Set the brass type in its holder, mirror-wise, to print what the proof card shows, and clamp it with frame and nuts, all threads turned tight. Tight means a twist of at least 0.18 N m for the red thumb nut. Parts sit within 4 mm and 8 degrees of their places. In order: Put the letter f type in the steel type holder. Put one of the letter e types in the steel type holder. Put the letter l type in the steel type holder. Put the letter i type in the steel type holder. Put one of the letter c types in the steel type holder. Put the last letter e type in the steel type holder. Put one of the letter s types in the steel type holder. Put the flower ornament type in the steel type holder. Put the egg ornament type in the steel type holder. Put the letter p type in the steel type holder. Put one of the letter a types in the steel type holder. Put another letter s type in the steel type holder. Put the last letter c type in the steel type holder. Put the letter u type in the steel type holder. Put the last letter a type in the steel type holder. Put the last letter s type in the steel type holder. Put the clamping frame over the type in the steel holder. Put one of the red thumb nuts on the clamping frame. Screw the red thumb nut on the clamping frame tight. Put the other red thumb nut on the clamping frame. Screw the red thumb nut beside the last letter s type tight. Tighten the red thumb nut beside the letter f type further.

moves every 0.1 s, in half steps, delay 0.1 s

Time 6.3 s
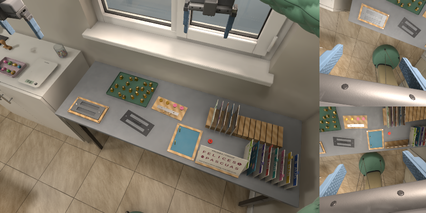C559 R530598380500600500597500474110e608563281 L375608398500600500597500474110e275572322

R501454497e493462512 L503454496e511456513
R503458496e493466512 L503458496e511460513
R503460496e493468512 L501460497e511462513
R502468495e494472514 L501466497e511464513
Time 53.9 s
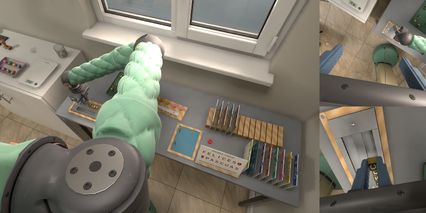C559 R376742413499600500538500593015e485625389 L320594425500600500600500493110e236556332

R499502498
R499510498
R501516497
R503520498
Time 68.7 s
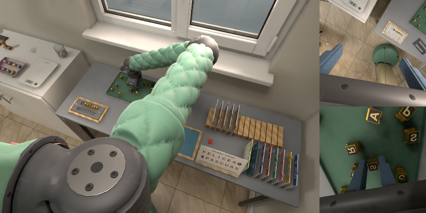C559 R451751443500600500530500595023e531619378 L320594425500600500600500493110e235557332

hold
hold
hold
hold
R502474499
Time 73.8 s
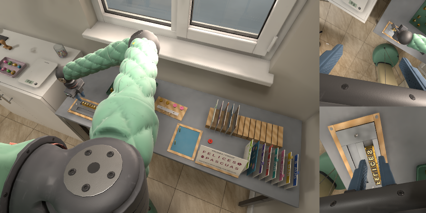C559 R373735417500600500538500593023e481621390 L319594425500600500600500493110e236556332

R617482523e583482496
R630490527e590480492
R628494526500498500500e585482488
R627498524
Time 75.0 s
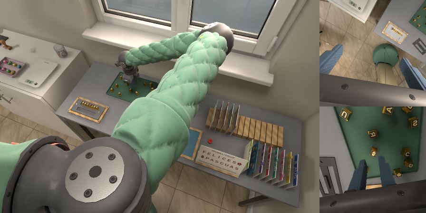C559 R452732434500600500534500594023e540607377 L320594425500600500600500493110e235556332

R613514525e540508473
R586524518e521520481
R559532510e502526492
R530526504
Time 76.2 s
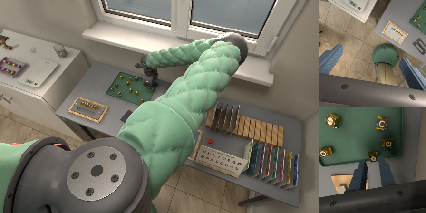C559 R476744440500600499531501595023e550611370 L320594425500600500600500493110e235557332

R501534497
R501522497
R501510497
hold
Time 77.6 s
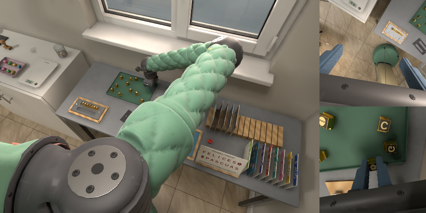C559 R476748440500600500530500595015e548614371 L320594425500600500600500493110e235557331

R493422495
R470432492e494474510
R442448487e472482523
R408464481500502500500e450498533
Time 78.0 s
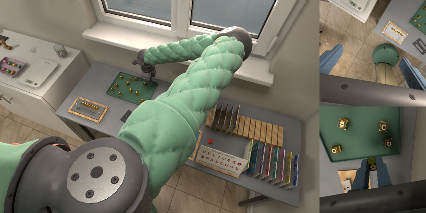C559 R471733439500600500530500596015e552606370 L320594425500600500600500493110e235557331

R389480475e433508540
R376490472500502500500e421518543
R377494474500504500500e415522541
R373496471e410524540
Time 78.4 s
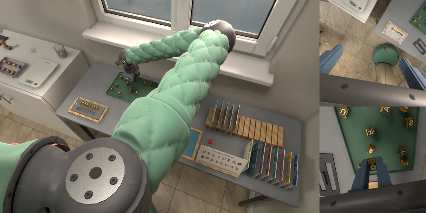C559 R447730434501600500531500595015e541605378 L319594425500600500600500493110e235557331

R377498471501502502500e408526536
R375496470501502502500e404526534
R379496474500504500500e398530531
R377496474500504500500e398528526
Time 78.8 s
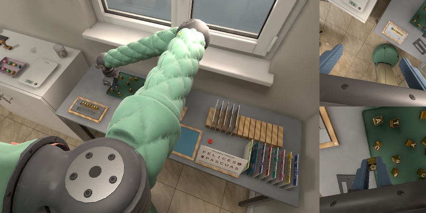C559 R420730428500600500533500594015e523608385 L320594425500600500600500493110e236557332

R374496473e391528523
R374498473501502502500e389530519
R376498472501504502500e386532514
R377504471e385534508
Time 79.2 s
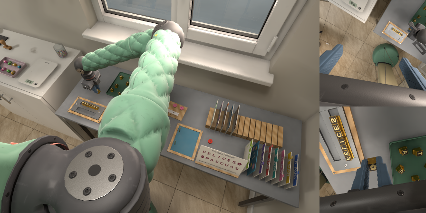C559 R389730422500600500536500593015e497614391 L319594425500600500600500493110e236557332

R381510473500502500500e384536502
R399528477e395544493
R421542483501502502500e405554487
R457546490e434550485
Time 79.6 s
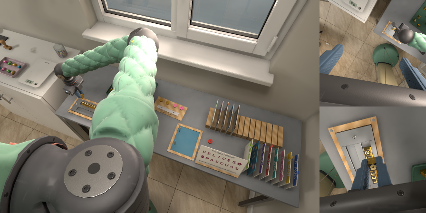C559 R369735418500600499537500593015e480619391 L319594425500600500600500493110e236556332

R482542492e457542485
R495524496
hold
R503496498
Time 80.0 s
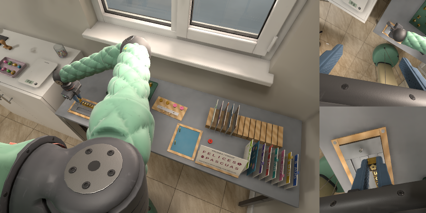C559 R364743417500600500538500593015e472625389 L320594425500600500600500493110e236556332

hold
hold
R501502497
R501508497
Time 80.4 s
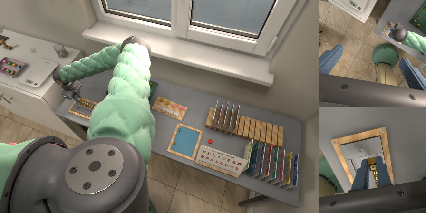C559 R364743417500600500538500593015e472625389 L319594425500600500600500493110e236556332

R504514495
R505516497
R505514497
R505508497
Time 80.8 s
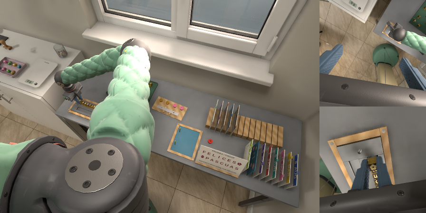C559 R365746417500600500538500593015e472628388 L320594425500600500600500493110e236556332

R502506496
R502506496
R501508497
R502508499
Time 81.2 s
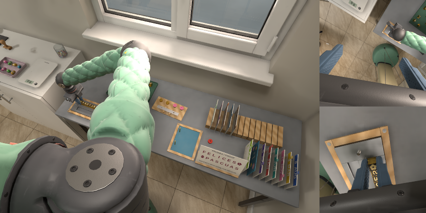C559 R365749417500600500538500593015e472629387 L320594425500600500600500493110e236556332

hold
hold
hold
R503498498500500500510
R503498498500500500508
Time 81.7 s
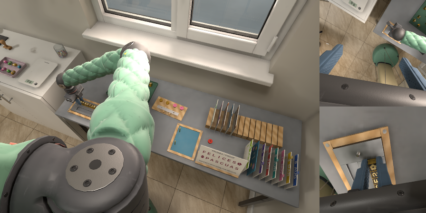C559 R365750417500600500538500593015e471630387 L320594425500600500600500493110e236556332

hold
R501496497
R501484497
R501460497e492482507
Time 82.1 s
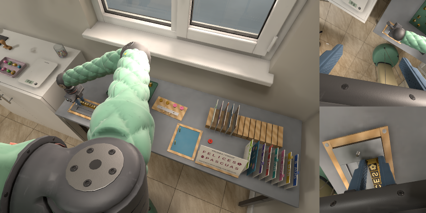C559 R365750417500600500538500593023e471631387 L320594425500600500600500493110e236556332

R504440500500506500500
R509432500500514500500
R531440501500526500500
R561452509500540500500e548482507
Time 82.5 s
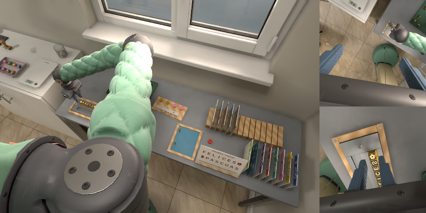C559 R366738417500600500544500590023e475624389 L320594425500600500600500493110e236556332

R586468513500554500500e565490502
R599480517500566500500e578496495
R601490516500570500500e576506489
R599494517500572500500e574510485
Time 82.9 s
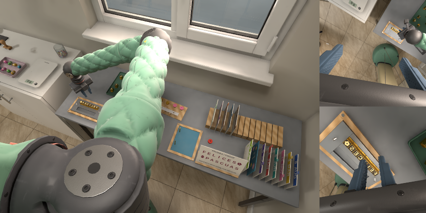C559 R384732421500600500577500563023e491619390 L320594425500600500600500493110e236556332

R596496515500572500500e572512482
R593498514500572500500e567512480
R593500514500574500500e565514477
R594498516500574500500e564514475
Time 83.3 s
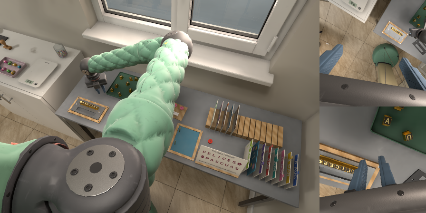C559 R405732424500600500599500515023e510620386 L320594425500600500600500493110e236557332

R594496516500572500500e561512474
R594498516500572500500e560512473
R598498515500572500500e561512470
R604500517500572500500e562512467
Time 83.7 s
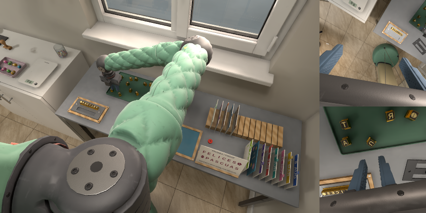C559 R425732428500600500592500461023e526621380 L320594425500600500600500493110e236557332

R607506517500568500500e558512465
R607514517500562500500e552514466
R586524513500544500500e532516475
R555534508500524500500
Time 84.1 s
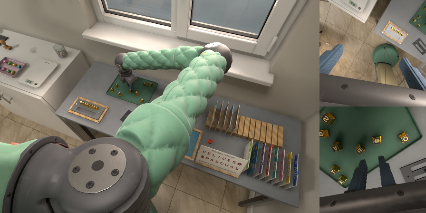C559 R447735432500600500564500423023e541622372 L320594425500600500600500493110e235557332

R528526505500510500500
R510512501
hold
hold
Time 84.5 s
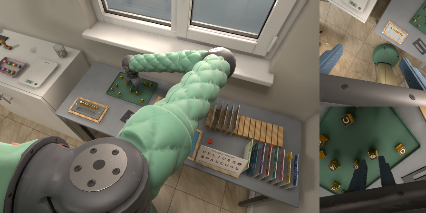C559 R452740433500600499558500418023e544625369 L319594425500600500600500493110e235557331

hold
R502512496
R502530496
R502540496
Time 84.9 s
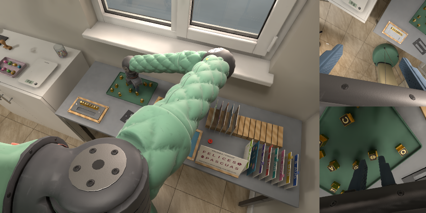C559 R452742433500600500558500418023e544625369 L320594425500600500600500493110e235557332

R502538499
R502532499
R502524496
R501510497e480506509
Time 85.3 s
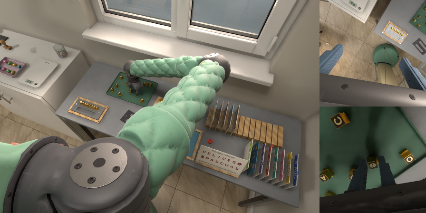C559 R452750433500600499558499418023e541630368 L320594425500600500600500493110e235557332

Re484502509
R502496499
R502498496500500500477
hold
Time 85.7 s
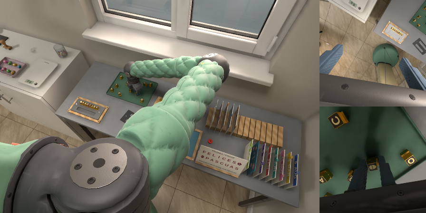C559 R452751433500600500558500418023e541631369 L320594425500600500600500493110e235557332

hold
hold
hold
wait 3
R501474497
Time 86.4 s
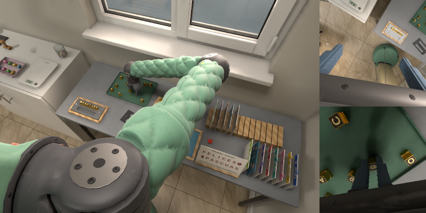C559 R452751433500600500558500418015e541631369 L320594425500600500600500493110e235557332

R501448497502498499500
R501428497500488500500
R496424493500476500500e505460513
R475430484500464500500e493462520
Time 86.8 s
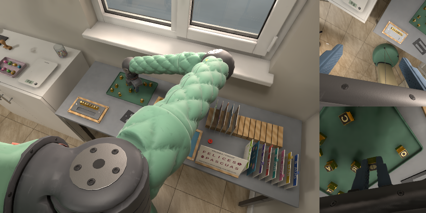C559 R452740433500600500563500422015e544626369 L320594425500600500600500493110e235557332

R454448471500454500500e477476525
R433468460498442501500e461488529
R422478457498434501500e450490533
R420488453500428500500e443498533
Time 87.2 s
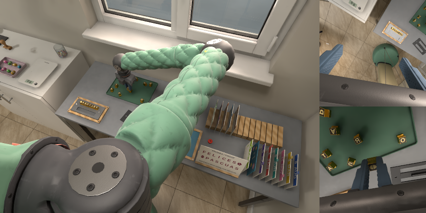C559 R441730427500600500587500451015e542619373 L320594425500600500600500493110e235557332

R423494454500428500500e442500531
R427496456500428500500e439500530
R426496455500426500500e437496531
R428496458500428500500e434496530
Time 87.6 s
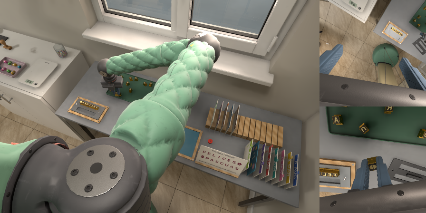C559 R424730417500600500600500503015e532617379 L320594425500600500600500493110e236557332

R427498457500428500500e432496530
R427496457500428500500e428498527
R426498455498428501500e423502526
R418504453498428501500e415504525
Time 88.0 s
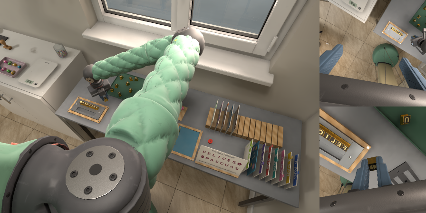C559 R408730409500600500584500554015e519615385 L320594425500600500600500493110e236557332

R417514451500430500500e409510522
R424528456500438500500e412520516
R436540460500446500500e419532507
R462546473501466502500e444534499
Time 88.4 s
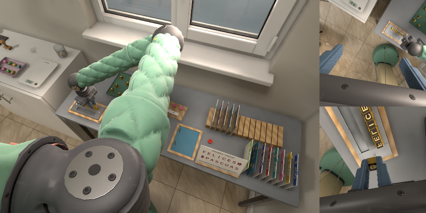C559 R390735399501600500548500588015e502616389 L319594425500600500600500493110e236556332

R483542487501484502500
R497524495
R501506497
hold
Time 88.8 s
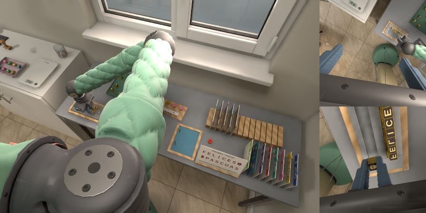C559 R386742397500600500538500593015e495621389 L320594425500600500600500493110e236556332

hold
R501502497
R502508496
R505516497
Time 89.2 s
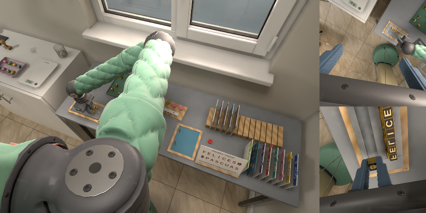C559 R386744397500600500538500593015e494622389 L319594425500600500600500493110e236556332

R503520498
R503520498
R502516496
R502512496
